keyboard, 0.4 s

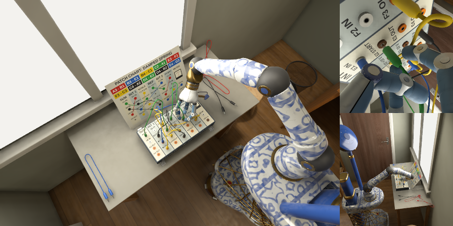R 73 911 342, -21 71 -68, -21 -71 -68, 26, tips 0 28 102, 15 8 146, -16 8 146. Base. Camera 995, 1 93 37, 100 -1 0

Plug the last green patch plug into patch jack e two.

> d4 r10 w5
